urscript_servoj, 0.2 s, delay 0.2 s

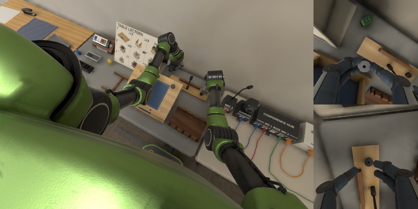R joints -20 30 57 -17 -51 -153, 683 -28 832, 0 0 -100, -100 0 0, 32, tips 0 -25 145, 12 24 146, -12 25 146. L joints 7 32 66 38 -85 108, 682 230 899, 0 0 -100, 41 -91 0, 16, tips 0 16 144, 12 -16 146, -12 -18 146. Torso joints 669. Base. Camera 87 31 1652, 35 20 -91, 50 -87 0
servoj([-0.3514, 0.5303, 1.0027, -0.2992, -0.8825, -2.6746]) # right
rq_move(189) # right
set_thumb([0.000, -0.025, 0.145]) # right
set_index([0.012, 0.024, 0.146]) # right
set_middle([-0.012, 0.025, 0.146]) # right
servoj([0.1259, 0.5550, 1.1597, 0.6606, -1.4900, 1.8920]) # left
rq_move(223) # left
set_thumb([0.000, 0.016, 0.144]) # left
set_index([0.012, -0.016, 0.146]) # left
set_middle([-0.012, -0.018, 0.146]) # left
set_torso([0.669])
set_base([0.000, 0.000, 0.0000])

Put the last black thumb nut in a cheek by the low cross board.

servoj([-0.3666, 0.5345, 0.9150, -0.3329, -0.8097, -2.6215]) # right
rq_move(188) # right
rq_move(254) # left
set_thumb([0.000, -0.007, 0.134]) # left
set_index([0.012, 0.005, 0.137]) # left
set_middle([-0.012, 0.004, 0.136]) # left
set_base([0.000, 0.000, -0.0002])
